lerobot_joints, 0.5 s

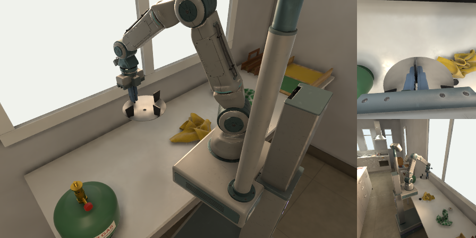R joints -28 18 -18 111 8 54 7, 487 99 1071, -4 0 -100, -2 -100 0, 4. Torso joints 581. Base. Camera -226 645 1650, 51 -60 -62, -77 -64 -1
{"j1.pos": -28.2, "j2.pos": 18.3, "j3.pos": -18.4, "j4.pos": 111.0, "j5.pos": 7.7, "j6.pos": 54.3, "j7.pos": 6.8, "grip.pos": 3, "t1.pos": 581.4, "forward.pos": 0.0, "left.pos": 0.0, "turn_left.pos": 0.0}

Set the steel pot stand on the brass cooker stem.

{"j1.pos": -39.9, "j2.pos": 21.1, "j3.pos": -14.4, "j4.pos": 102.1, "j5.pos": 6.9, "j6.pos": 60.6, "j7.pos": 13.1, "grip.pos": 0, "t1.pos": 581.4, "forward.pos": 0.0, "left.pos": 0.0, "turn_left.pos": 0.0}
